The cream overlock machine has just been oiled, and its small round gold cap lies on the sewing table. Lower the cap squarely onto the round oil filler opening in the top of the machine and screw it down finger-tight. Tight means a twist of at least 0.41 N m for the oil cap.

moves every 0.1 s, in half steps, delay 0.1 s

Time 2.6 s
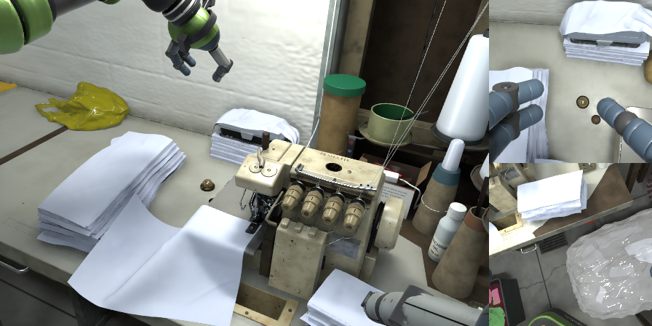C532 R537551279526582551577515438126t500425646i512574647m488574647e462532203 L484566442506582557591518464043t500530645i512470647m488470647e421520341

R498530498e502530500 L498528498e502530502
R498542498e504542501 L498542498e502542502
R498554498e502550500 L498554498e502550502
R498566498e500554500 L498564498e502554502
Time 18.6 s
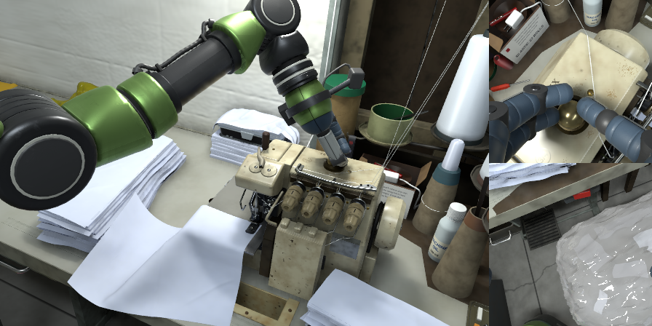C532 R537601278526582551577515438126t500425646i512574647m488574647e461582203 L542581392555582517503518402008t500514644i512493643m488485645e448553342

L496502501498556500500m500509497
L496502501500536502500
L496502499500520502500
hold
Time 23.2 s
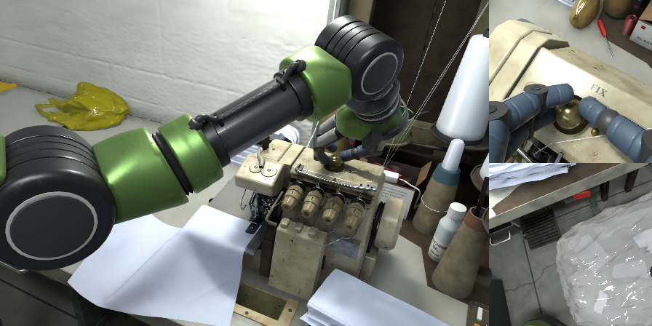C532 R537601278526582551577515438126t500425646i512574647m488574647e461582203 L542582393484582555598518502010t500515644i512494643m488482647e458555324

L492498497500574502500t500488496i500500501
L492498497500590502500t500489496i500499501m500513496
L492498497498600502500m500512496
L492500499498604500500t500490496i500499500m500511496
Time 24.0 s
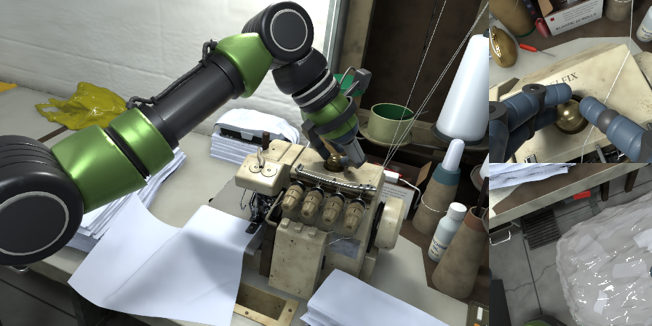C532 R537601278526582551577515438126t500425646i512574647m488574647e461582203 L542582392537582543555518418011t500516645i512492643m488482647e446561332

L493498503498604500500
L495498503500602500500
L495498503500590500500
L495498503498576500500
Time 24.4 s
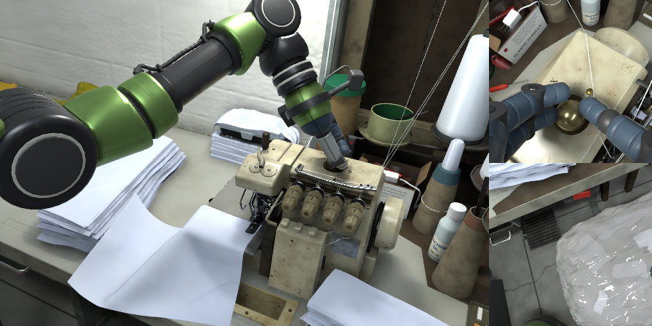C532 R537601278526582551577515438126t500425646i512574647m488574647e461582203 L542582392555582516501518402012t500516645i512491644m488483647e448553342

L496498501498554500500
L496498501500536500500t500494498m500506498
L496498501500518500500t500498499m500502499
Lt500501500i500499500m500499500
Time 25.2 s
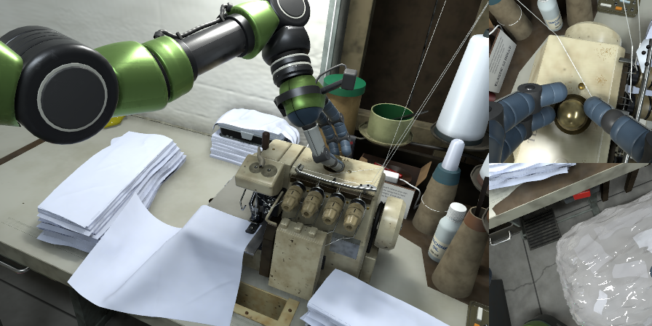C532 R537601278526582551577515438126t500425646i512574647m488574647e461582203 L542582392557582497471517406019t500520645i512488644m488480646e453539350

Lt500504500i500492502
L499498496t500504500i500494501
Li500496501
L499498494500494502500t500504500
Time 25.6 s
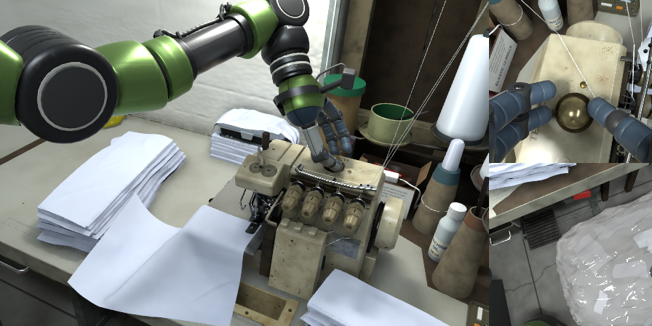C532 R537601279526582551577515438126t500425646i512574647m488574647e461582203 L542582393557582497471517406027t500523645i512480646m488478646e453538350

L499496494501470508500t500504501
L501494494499440516500
L501494492496408524500
L503494492491388529500
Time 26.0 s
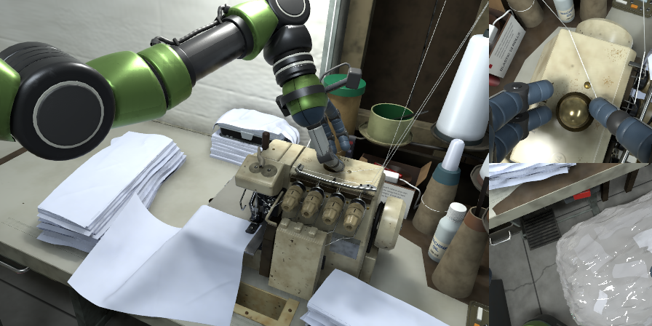C532 R537601279526582551577515438126t500425646i512574647m488574647e461582203 L542582393552585508488516402029t500524645i512478646m488478646e452542348

L503496492484376530500
L503496494481372527500t500498500
L501498496476372522500
L501496496473372515500
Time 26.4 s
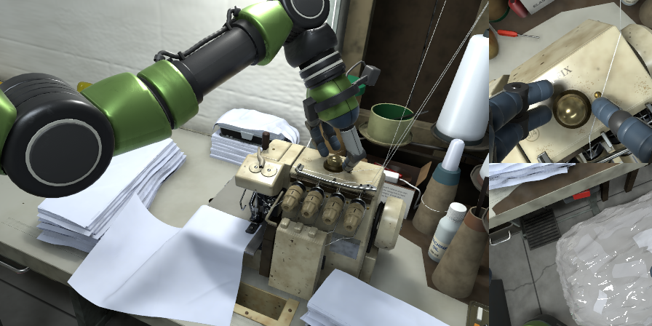C532 R537601278526582551577515437126t500425646i512574647m488574647e461582203 L542582393523593527552511415030t500526646i512478646m488478646e453548341

L500498500470372511500t500498500
L500500498468372506500
L500500500467372500500
L500500498469376494500
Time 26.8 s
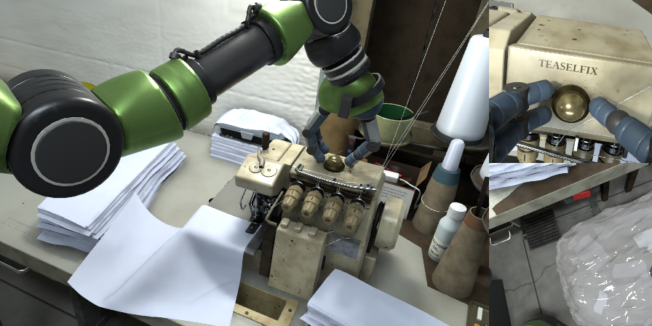C532 R537601278526582551577515438126t500425646i512574647m488574647e461582203 L542582393499598517595506470029t500524646i512478646m488478646e456546339

L500500498474390489500
L498500498480412488500t500495500i500504500m500505500
L498498498489444492500
Lt500494500i500505500m500505500
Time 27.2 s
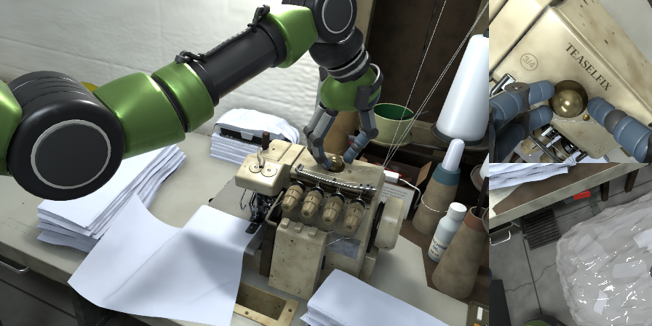C532 R537601278526582551577515438126t500425646i512574647m488574647e461582203 L542582393499600501596501529024t500521646i512480646m488480647e457546338

Lt500494500i500505500m500501500
Lt500494500i500499500m500500499
Lt500494497i500504498m500505498
Li500505498m500506498
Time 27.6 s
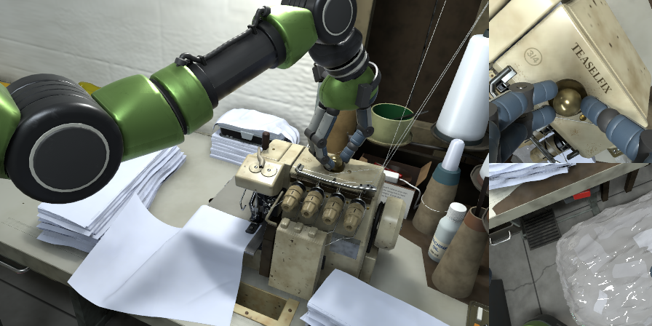C532 R537601278526582551577515438126t500425646i512574647m488574647e461582203 L542582393500600500593500536018t500516646i512481647m488481646e457547337

Lt500494498i500506499m500507499
hold
hold
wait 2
L498502498500506500500
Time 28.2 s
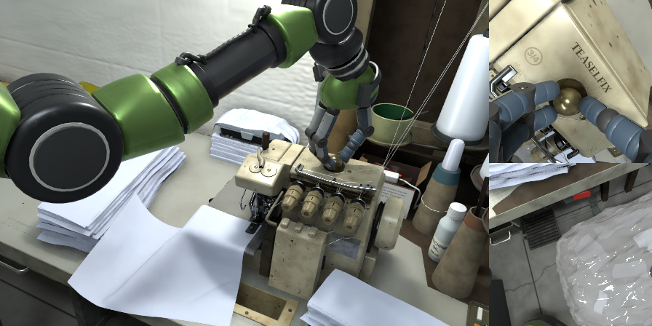C532 R537601278526582551577515438126t500425646i512574647m488574647e461582203 L542582393499600500593500536016t500516646i512483647m488482647e457547337

L498502498500512500500
L498502498500520500500
L496502497500524498500
L496508497498526498500
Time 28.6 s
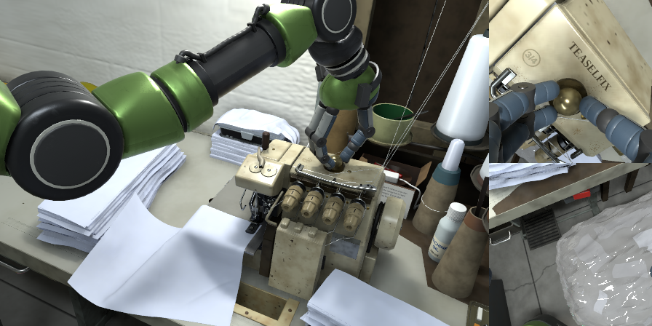C532 R537601278526582551577515438126t500425646i512574647m488574647e461582203 L542582392499600500596501530016t500516646i512483647m488482647e457546338

L494516497498526498500
L494522497500526500500
L492530497500526500500
L492536497500526502500
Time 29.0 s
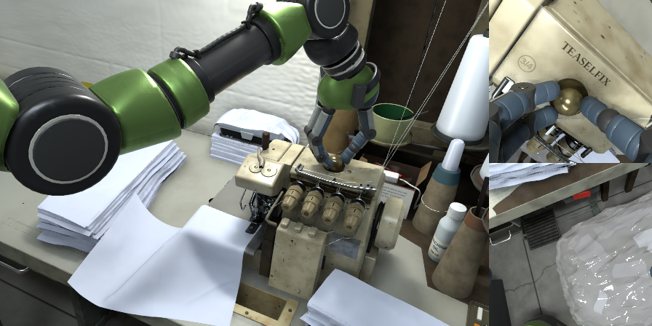C532 R537601278526582551577515438126t500425646i512574647m488574647e461582203 L542582392500600501599500515016t500517646i512483646m488483646e456546339

L492542499498526502500
L492544499498526502500
L492542499498526502500
L492542499498528502500
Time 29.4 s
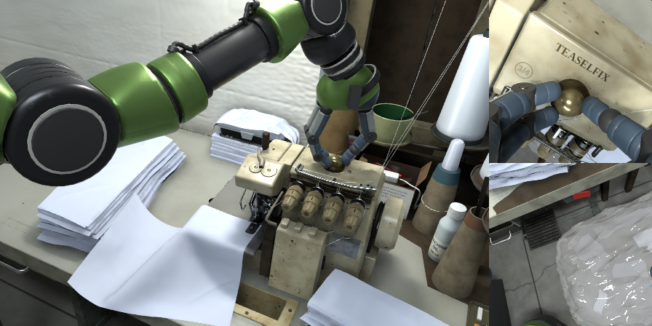C532 R537601278526582551577515438126t500425646i512574647m488574647e462582203 L541582392501600501600499501017t500518646i512484645m488484645e456544341

L494542499498528502500
L494542499498528502500
L494542499498528502500
L492542499498528502500
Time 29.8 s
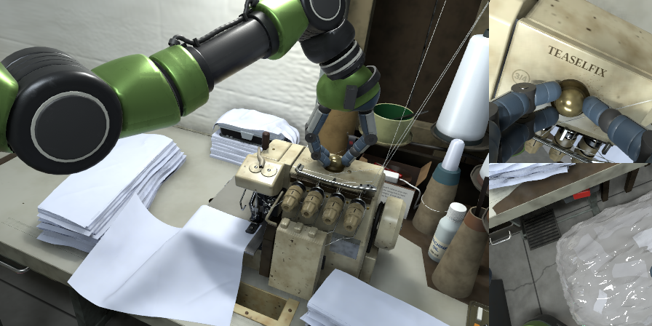C532 R537601278526582551577515438126t500425646i512574647m488574647e462582203 L541582392500600501599500488017t500518646i512484645m488484645e457542342

L494542501498528502500
L494542501496528501500
L494542501496528501500
L493540503496528499500
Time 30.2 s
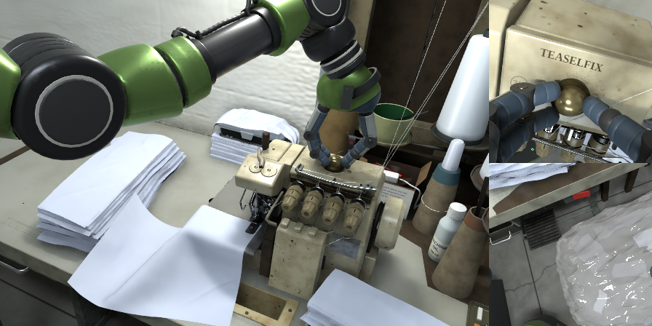C532 R537601278526582551577515438126t500425646i512574647m488574647e462582203 L541583392500600501596500473017t500518646i512483645m488484645e458539344

L493540503498530500500
L493540503498530500500
L495540503498528500500
L495540503498522500500
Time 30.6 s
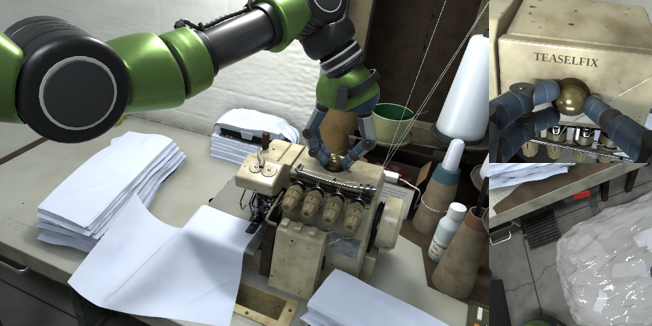C532 R537601278526582551577515438126t500425646i512574647m488574647e462582203 L541583392500600501590501456018t500519646i512483645m488485645e459535346

L495540503498518500500
L495538505498514500500
L495538505498512502500
L497538506498512502500
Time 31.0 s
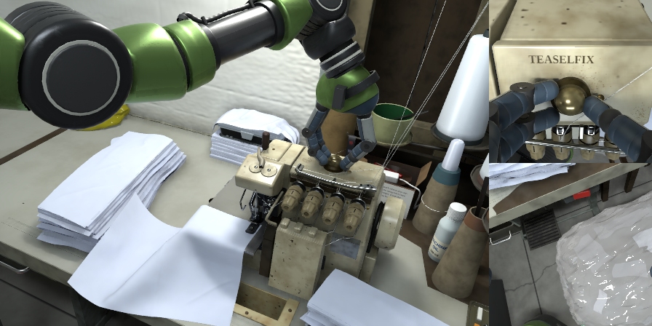C532 R537601278526582551577515438126t500425646i512574647m488574647e462582203 L541583392500600500586500448018t500518646i512482647m488485644e460532347

L497538506500512500500
L497538506500512500500
L495538505500512500500
L497538506500512500500
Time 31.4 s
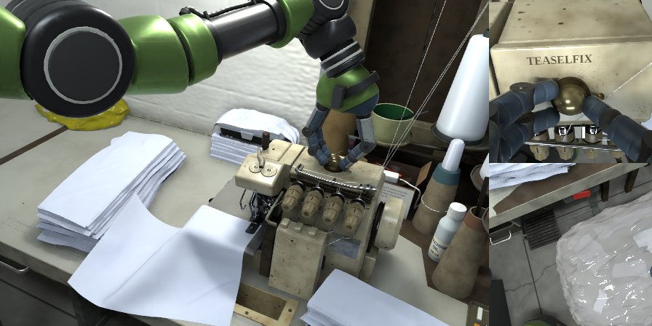C532 R537601278526582551577515438126t500425646i512574647m488574647e462582203 L541583392500600500583500444017t500518646i512482647m488485644e460530348

L497538506498512500500
L497538506500512500500
L497538506500512500500
hold
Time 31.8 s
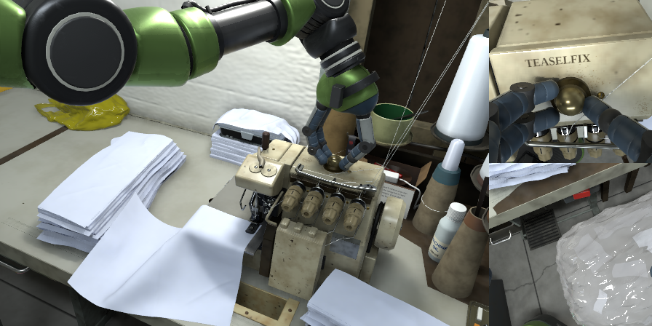C532 R537601278526582551577515438126t500425646i512574647m488574647e462582203 L541583392500600500581500441017t500518646i512482647m488484644e461527348

hold
hold
L498518502
L502502500m500503501
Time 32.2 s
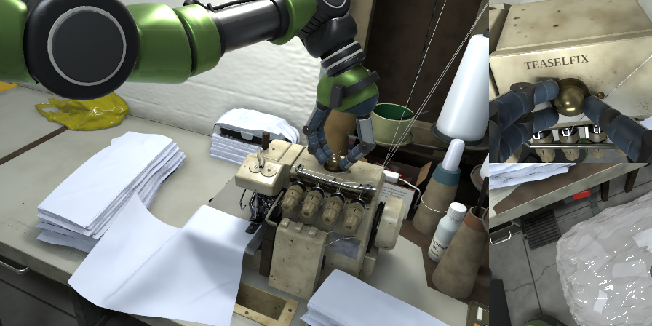C532 R537601278526582551577515438126t500425646i512574647m488574647e462582203 L541583392500600500579500438018t500518646i512482647m488484644e461526349

L502498498t500496498i500503499m500501502
Lt500501499i500499499m500497502
Lt500505499i500496499m500495501
Lt500506500m500495501
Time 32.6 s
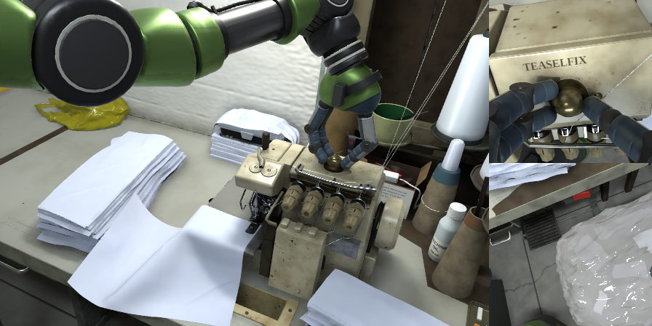C532 R537601279526582551577515438126t500425646i512574647m488574647e462582203 L542583392499600500578501438020t500519645i512481647m488481646e461527348

L496500497
L497498495500498498500t500505500
L497496495500482500500t500505501
L497494495500464500500
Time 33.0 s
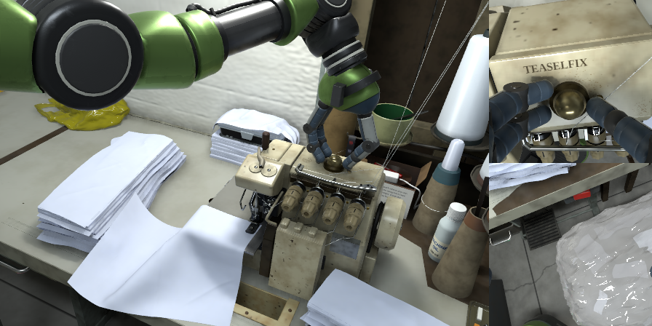C532 R537601279526582551577515438126t500425646i512574647m488574647e461582203 L542583393500600500578500438027t500522645i512478646m488477647e461528348

L499496496500444500500t500503501
L498498498500430500500t500501500
L498500498500422500500t500499500
L498498498500422500500t500498500
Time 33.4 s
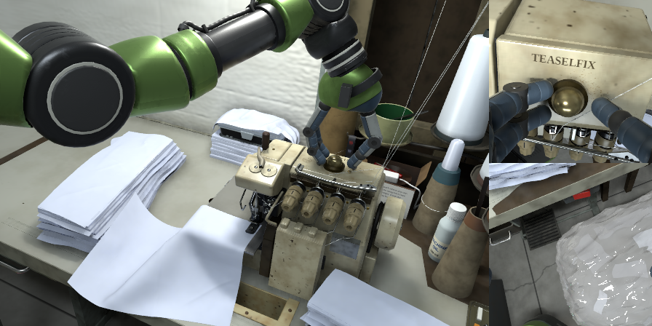C532 R537601278526582551577515438126t500425646i512574647m488574647e461582203 L542582392499600500594500465031t500526646i512478646m488477647e459536345

L498498498502428500500t500498500
L498500498502438498500t500496500i500503500m500505500
L499500496502458498500t500495500i500504500
Lt500495500i500504500m500505500
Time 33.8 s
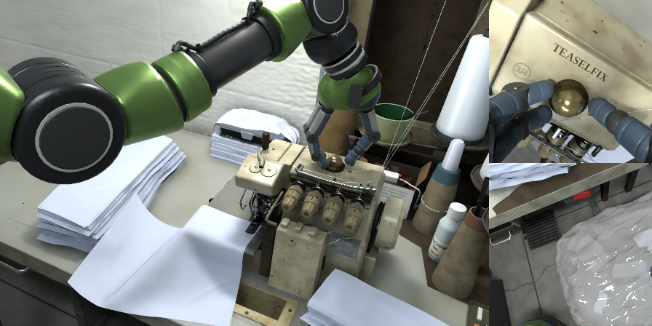C532 R537601278526582551577515438126t500425646i512574647m488574647e461582203 L542583392500600500600500505026t500522646i512479646m488479647e457544341

Lt500495500i500504500m500505500
Lt500495500i500499500m500501500
Lt500499500i500501500m500502499
Lt500491496i500507498m500509497
Lt500482492i500515495m500517494
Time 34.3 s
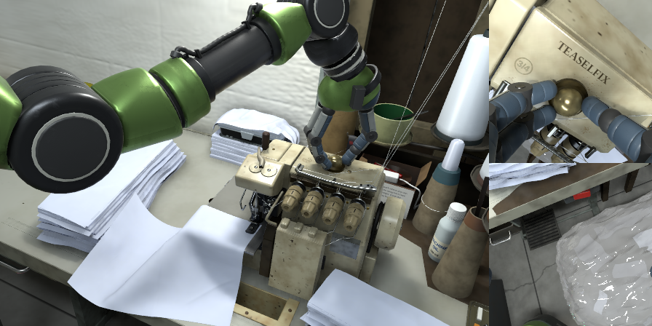C532 R537601278526582551577515438126t500425646i512574647m488574647e461582203 L542583392500600500599500511018t500517645i512481647m488482647e456546340

L498498498500500500500t500476487i500520492m500522491
hold
Li500520492
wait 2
L498498498500506498500
L498498498500512498500
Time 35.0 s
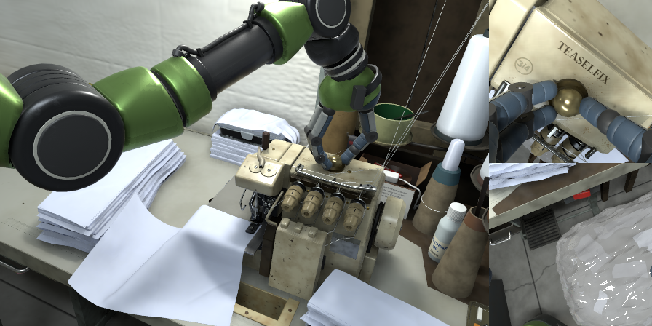C532 R537601278526582551577515438126t500425646i512574647m488574647e461582203 L542583392499600500599501511017t500515644i512481647m488482647e457545340

L498498498500520498500
L496500499500526498500
L496506499500528498500
L494512501500526498500
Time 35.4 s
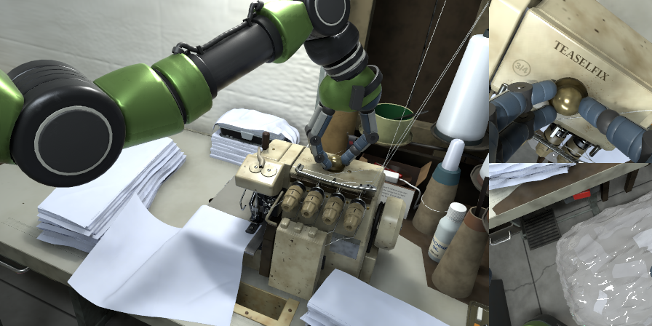C532 R537601278526582551577515438126t500425646i512574647m488574647e461582203 L542583392499600500600501502016t500514644i512480647m488482647e457544340

L494514501500520498500
L493518503500516500500
L493520503500512500500
L493522505500510500500
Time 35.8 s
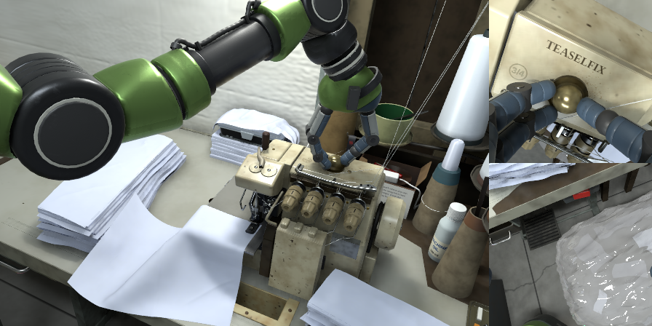C532 R537601278526582551577515438126t500425646i512574647m488574647e461582203 L542583391500600500600500490015t500513643i512480647m488483647e457543342

L493524505500510500500
L493526505500510500500
L493528505500510500500
L491532506500510500500
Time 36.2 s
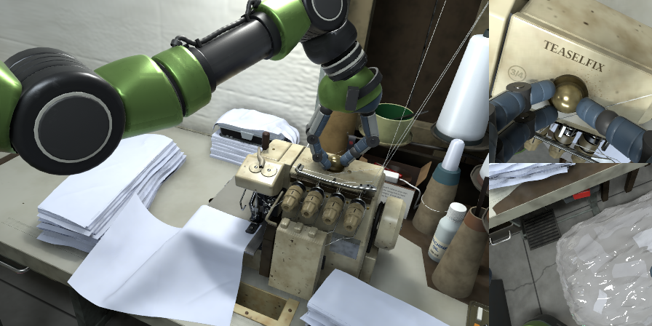C532 R537601278526582551577515438126t500425646i512574647m488574647e462582203 L542583391500600500599500485015t500513642i512479647m488483647e457542342

L491534506500510500500
L490536508500510500500
L490538508500510500500
L490540508500510502500
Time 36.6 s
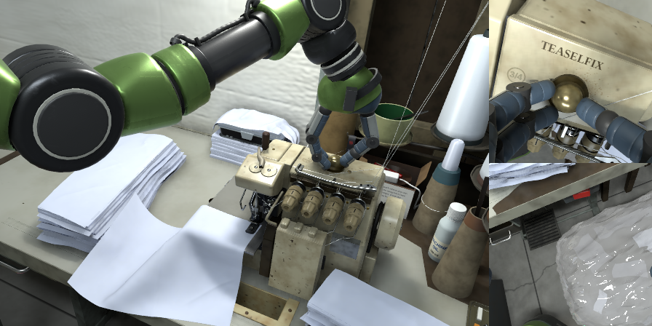C532 R537601278526582551577515438126t500425646i512574647m488574647e462582203 L542583391501600500598500481014t500513642i512479647m488483647e457541343

L490540508500516502500
L490540508500520502500
L490540508498520502500
L490540510498516502500
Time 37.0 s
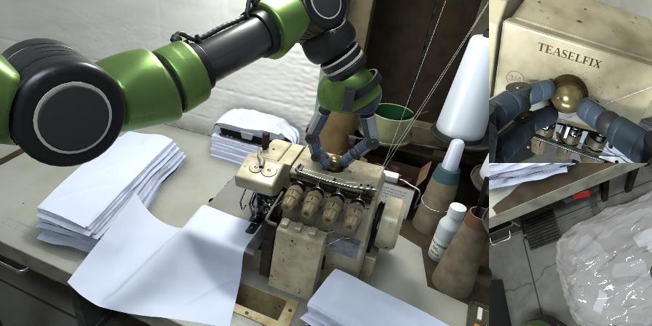C532 R537601278526582551577515438126t500425646i512574647m488574647e462582203 L542583391501600501597500474015t500513642i512479647m488483647e458540343

L490540510500514502500
L490540510500512502500
L490540510500512502500
L490538510500512502500
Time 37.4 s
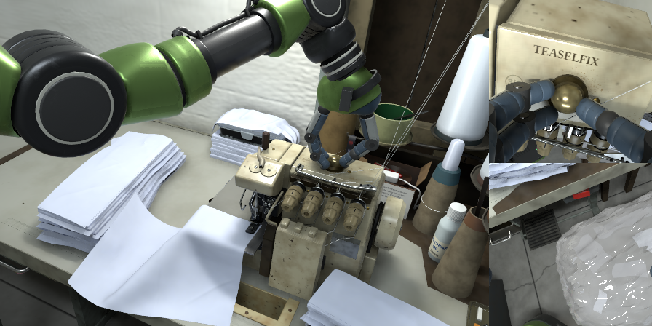C532 R537601277526582551577515438126t500425646i512574647m488574647e462582203 L542583391501600500595499468015t500513641i512479647m488483647e458538344

L501504506500498500500
L501504506500496500500
hold
Lt500481492i500523491
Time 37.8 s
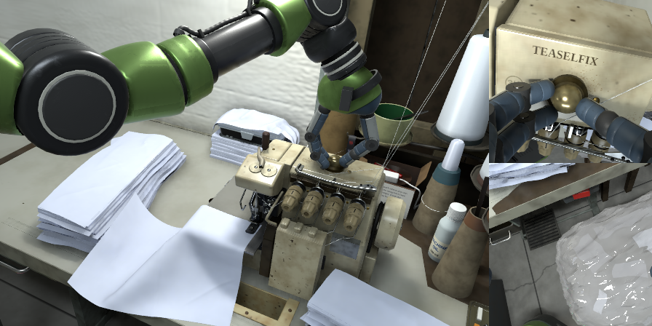C532 R537601278526582551577515438126t500425646i512574647m488574647e462582203 L542583391500600500594500466015t500513641i512479647m488483647e458538344

hold
R498500500 L499506508
L498504512
L499504514t500486495i500518494m500516494
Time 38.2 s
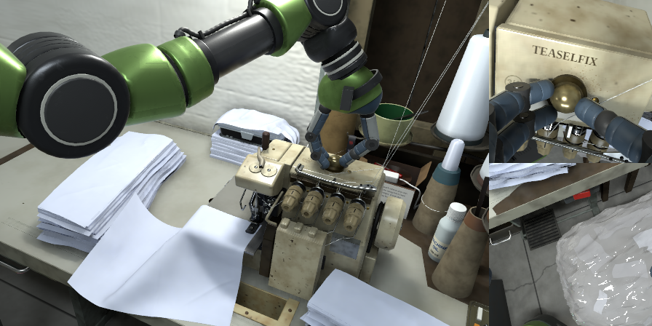C532 R537601278526582551577515438126t500425646i512574647m488574647e462582203 L542583391500600500594500467014t500512642i512478647m488482647e458539344

Lt500495498i500506498m500506498
L499504514t500501500i500499500m500499500
Lt500502500i500498500m500498500
R500500502 L498504512502500498500t500503500i500496500m500498500
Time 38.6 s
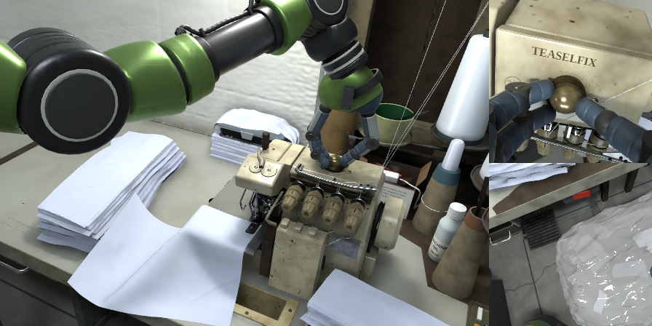C532 R537601278526582551577515438126t500425646i512574647m488574647e462582203 L542583391500600499594500467016t500513642i512478647m488480648e458538344

Lt500502500m500498499
Li500498500
hold
R498500498 L496500497t500500499
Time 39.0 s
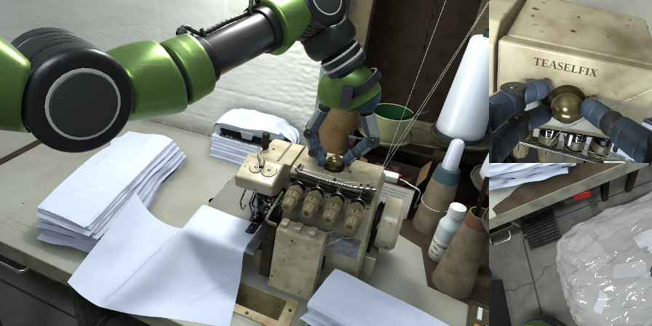C532 R537601279526582551577515438126t500425646i512574647m488574647e462582203 L542583393501600500594499467023t500517643i512475647m488478647e458538345

L496492497
L494482497502502500500t500504500i500497500m500494500
L493464493511506498500t500516502i500491499m500486500
L488448488519512497500t500516503i500492499m500490500
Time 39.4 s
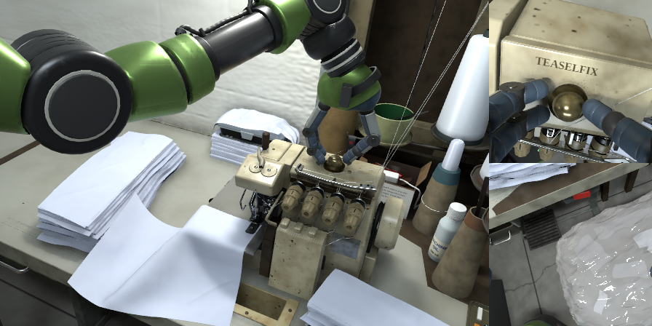C532 R537601279526582551577515438126t500425646i512574647m488574647e461582203 L542582393501600501594500466029t500520642i512473647m488474647e458538345

L479436480529516495500
L468430474536520494500i500498500m500499500
L459432468540522493500t500501501
L454436465540524495500
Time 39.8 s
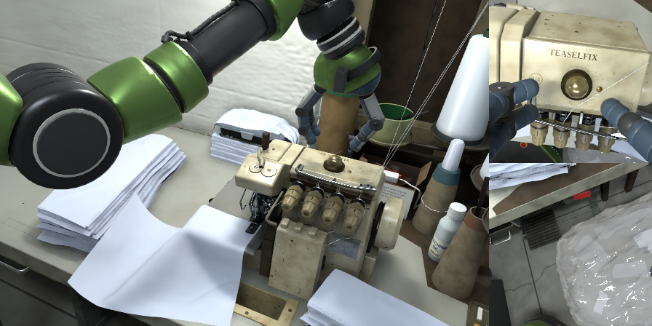C532 R537601279526582551577515438126t500425646i512574647m488574647e461582203 L539572391505598517591503458050t500534645i512467647m488466647e456545341

R498498498 L452446465538522495500
L455456467533520496500i500501500
L464468473525514498500
L475478481516510499500
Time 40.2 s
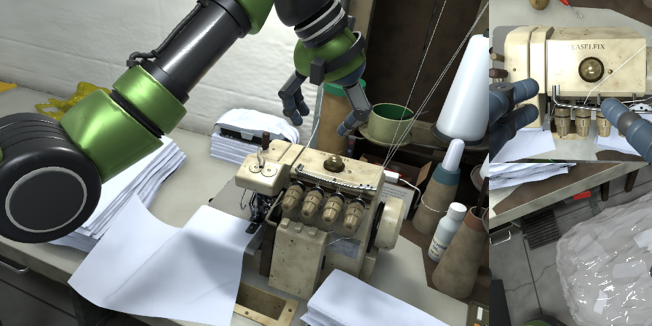C532 R537601278526582551577515438126t500425646i512574647m488574647e461582203 L532563386511592536585510448050t500534646i512467647m488466647e451556334

L486488489
hold
hold
hold
